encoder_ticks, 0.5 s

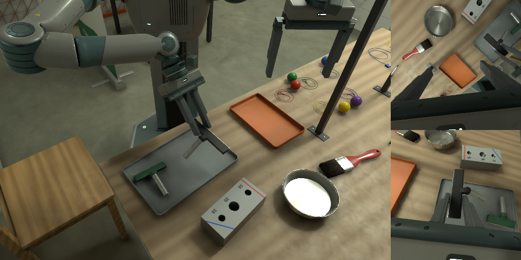R joints 90 13 -100 126 -135 72 -99, 517 122 105, 47 42 -78, 66 -75 0, 34. L joints -27 136 33 106 128 -77 36, 531 350 322, 0 0 -100, 0 -100 0, 128. Torso joints 632. Camera 1106 98 721, -69 1 -73, 0 100 1
3073,2197,905,3482,509,2868,923,34,1736,3597,2426,3257,3505,1174,2458,128,632

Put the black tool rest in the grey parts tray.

3058,2115,803,3495,422,3001,956,0,1732,3595,2427,3261,3500,1178,2463,128,635
